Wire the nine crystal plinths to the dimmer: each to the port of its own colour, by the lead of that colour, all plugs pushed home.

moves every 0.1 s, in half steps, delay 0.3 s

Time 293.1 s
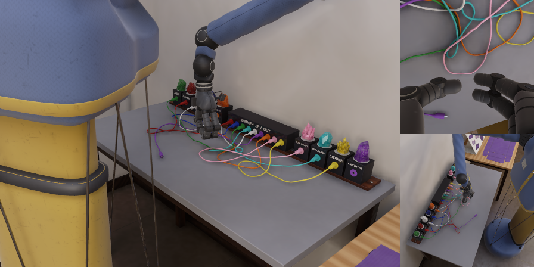C524 R504655598506599489546488412018t500479659i515520660m485520660e587513582

R432502496503426505500e465506540
R428504498504428507500e463510536
R424506498502428508500
R424512498499432507500
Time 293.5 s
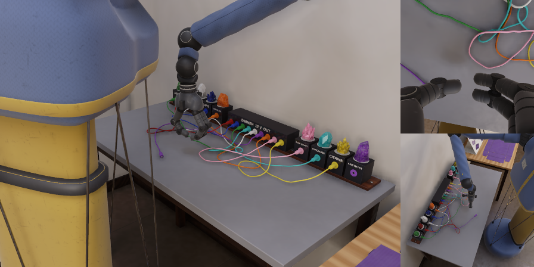C524 R491655598506600496587493452018t500479659i515520660m485520660e577515593

R426522497498440505500
R440532498500460504500
R459538500501480502500
R478536498501492502500
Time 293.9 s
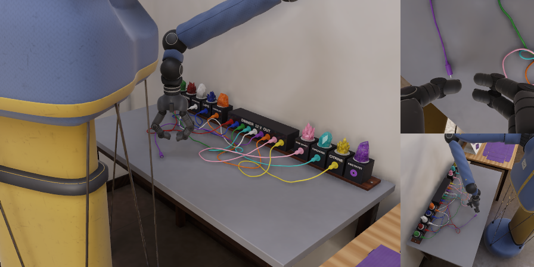C524 R475658598502600500600498505018t500479659i515520660m485520660e566518603

R493528499
R498514496
R497502499
hold
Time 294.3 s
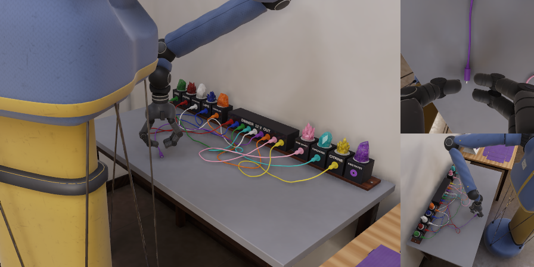C524 R465667598500600500597500525018t500479659i515520660m485520660e558527606

hold
R496506509
R494518519
R493526520
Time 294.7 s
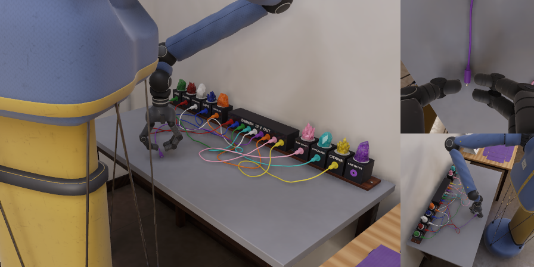C524 R465668598500600500597500525018t500479659i515520660m485520660e558528606

R494530515500498500500
R495526507
R496518502t500504500i500496500m500496500
R497508499t500505500i500495500m500495500e499502498
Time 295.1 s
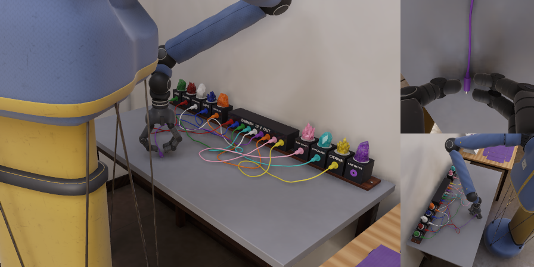C524 R464672601500600500597500525018t500479659i515520660m485520660e557530607

Ri500495500m500495500
Rt500504500i500495500m500495500
Rt500498500i500495500m500500501
Ri500495500m500501500
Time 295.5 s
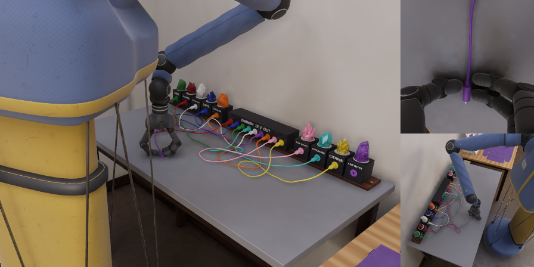C524 R464676602500600500597500526011t500483659i515516660m485516660e556532607

Ri500495500
Ri500495500
Ri500495500
Ri500495500
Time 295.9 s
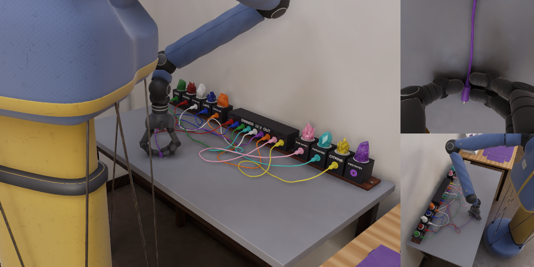C524 R464676602500600500597500526009t500481659i515511660m485515660e556532607

Ri500495500
Rt500506498i500497498m500496499
Rt500515492i500491493m500489494
Rt500522486i500484489m500482490
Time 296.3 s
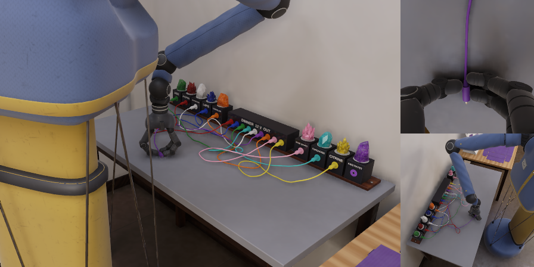C524 R464676602500600500597500526008t500481659i515507660m485516660e556532607

Rt500522486i500483489m500482490
Rt500517490i500486491m500485492
Rt500515491i500488492m500486493
hold
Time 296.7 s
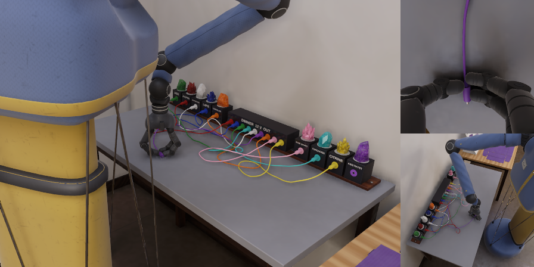C524 R464676602500600500597500526003t500484657i515506659m485515660e556532607

Rt500515491
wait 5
R499500498
hold
Rt500516490i500486492m500485492
Rt500518489i500485491m500483491
Rt500520487i500483489m500481490
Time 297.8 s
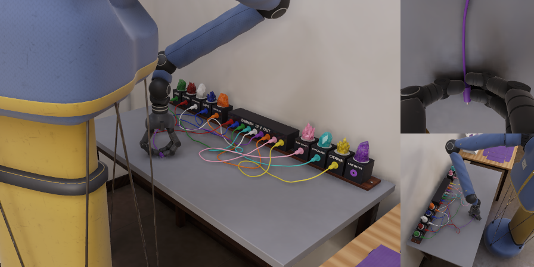C524 R464676602500600500597500526003t500485657i515505660m485515660e556532607

Rt500521486m500481489
Rt500515490i500490492m500486492
Rt500504498i500503498m500496498
Rt500495501i500513500m500504500
Rt500494501i500513500m500505500
Rt500494501i500512501
Rt500496501i500505501m500504501
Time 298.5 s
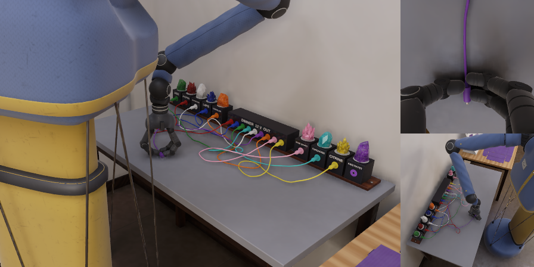C524 R464676602500600500597500526007t500484658i515510659m485516660e556532607

Rt500497501
hold
Ri500500501
Rt500499501
hold
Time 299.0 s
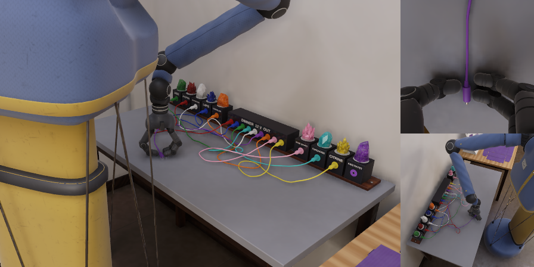C524 R464676602500600500597500526020t500478659i515520660m485520660e556532606

Rt500500501
R496498497t500503499i500498499m500498499
R496482497t500506497i500496498m500496498
R497458499t500507497i500495498m500495498
R499430498t500499501i500501501m500501501
R499418494
R499446494t500496502
hold
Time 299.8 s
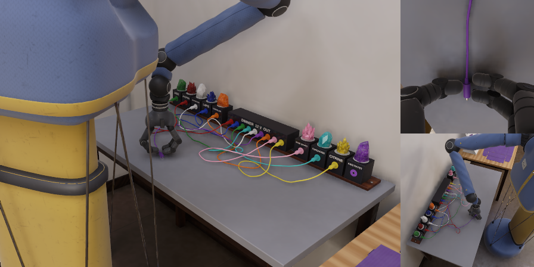C524 R464672602500600500597500526011t500483656i515516658m485517658e557530607

hold
R499480498500500500500
R499464494
R503478480
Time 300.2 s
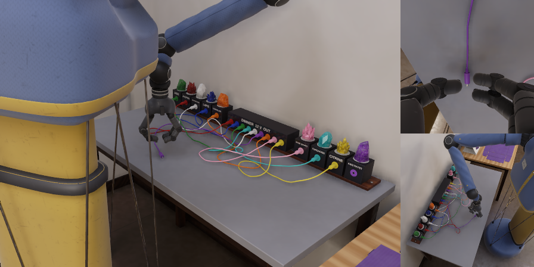C524 R464661601500600500597500526017t500480658i515519660m485519660e558522608

R505502468
R505530472
R501548486
R499546494
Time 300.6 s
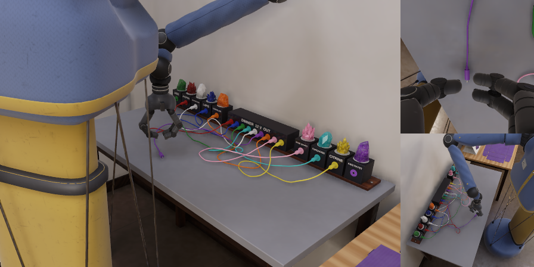C524 R465657600500600500597500526017t500479659i515519660m485519660e560520608

R496532497
R497514499
R497502499
hold
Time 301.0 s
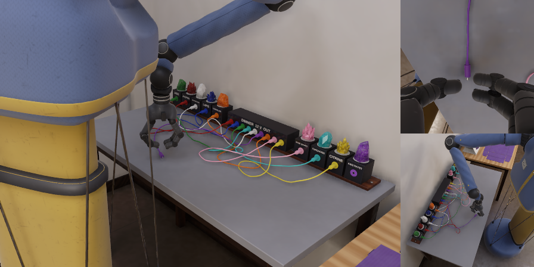C524 R466666596500600500597500526017t500479659i515519660m485519660e560527605

hold
R494502510519496506500e540534451
R491506521538490511500e574556410
R494514519541490512500
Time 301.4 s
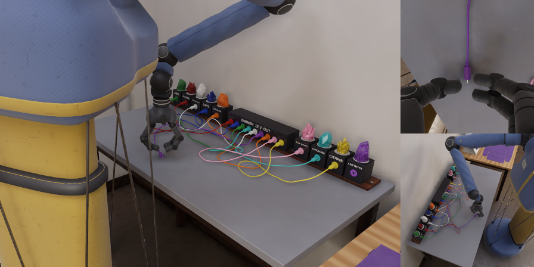C524 R466668596500600500597500526017t500479659i515519660m485519660e560529604

R494522522537492510500
R494524515524496507500
R498520505t500504500i500497500m500497500
R498510501t500506500i500495500m500495500
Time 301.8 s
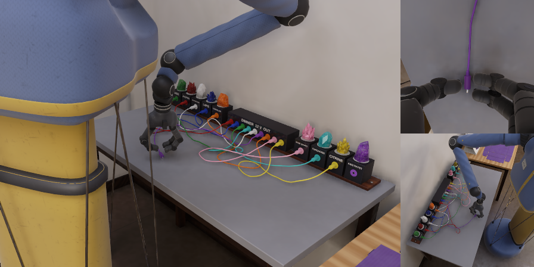C524 R465670600493598520595501531017t500479659i515519660m485519660e570537592

R497502499i500495500
Rt500504500i500495500m500495500
Rt500503500i500495500m500495500
Rt500498500i500495500m500501500
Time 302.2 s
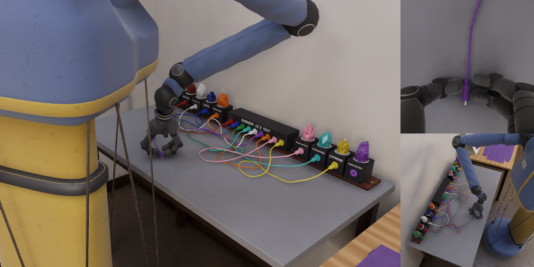C524 R464674602490595529594500533010t500484659i515515660m485516660e575542584

Ri500495500
Rt500504498i500498499m500497499
Rt500513493i500493495m500489495
Rt500520487i500487491m500483491
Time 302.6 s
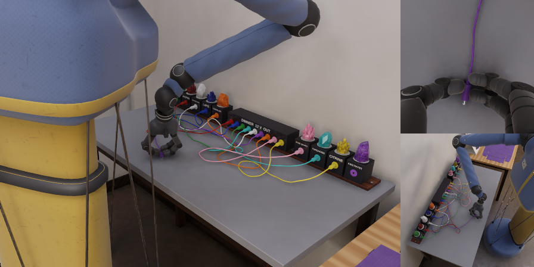C524 R464674602489595530594500533005t500485659i515510660m485514660e575542583

Rt500521485i500486491m500479488
Rt500521485i500490494m500476486
Rm500475485
Rt500521485i500492495
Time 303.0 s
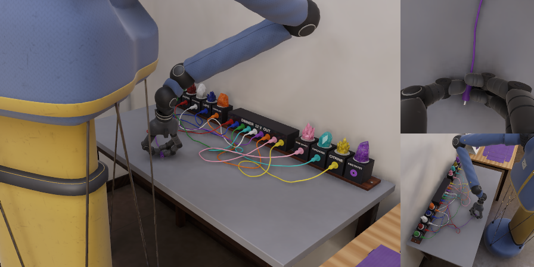C524 R464674602489595530594500533000t500487658i515502655m485516661e575542583

Rm500474484
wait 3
Rt500512492i500495497m500484492
Rt500501500i500499500m500498500
Rt500499500i500501500m500501500
Rt500497500i500503500m500503500
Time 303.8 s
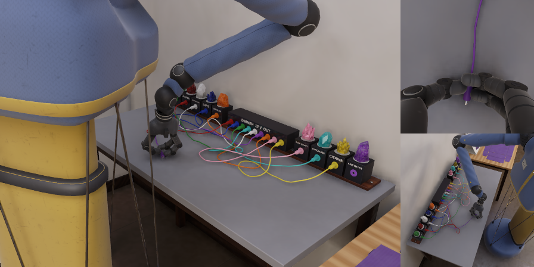C524 R464674602489595530594500533000t500488658i515500655m485516662e575542583

Rt500496499i500504499m500505500
Rt500493500i500511501m500508500
Rt500494500i500514503m500508499
Ri500513504m500506499
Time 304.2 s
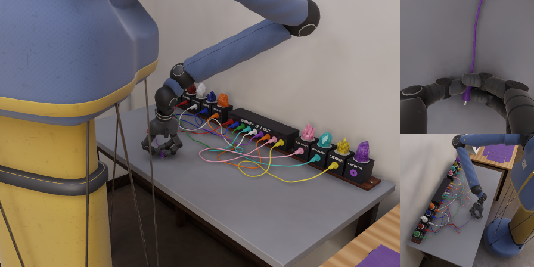C524 R464674602489595530594500533000t500487659i515501656m485517662e575542583

Rm500502499
R497498499i500505502m500497500
Rm500494500
hold
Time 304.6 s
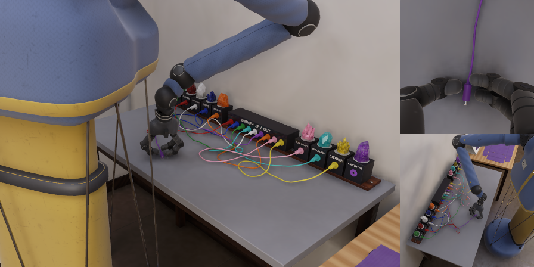C524 R464674602489595530594500533018t500480658i515516659m485525660e575542583

hold
R499480494
R502460487499500498500
R501438481489500497500
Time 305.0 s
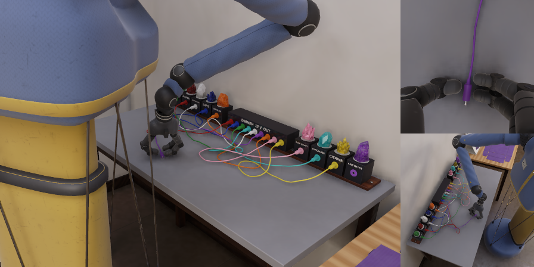C524 R464674602489595530594500533018t500479658i515519660m485521660e575542583

R502428478477500492500e475436563
R504438482466498487500e446424590
R505464488459500483500
R505506493467500486500
